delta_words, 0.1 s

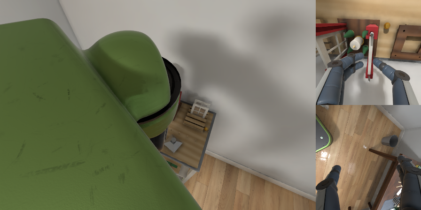R 405 887 -250, 43 90 2, 90 -43 3, 126, tips 0 -75 146, 12 74 147, -12 74 147. L 27 806 691, 13 99 10, -87 6 48, 21, tips 0 19 145, 12 -19 146, -12 -18 146. Base. Head 68 55. Camera 998, 0 82 58, 100 0 0

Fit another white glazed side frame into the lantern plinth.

R tipaway 0i500500500m500500500 L right 44 up 23 near 15 cw 13 open 1t500501500i500500500m500500500 B500500500
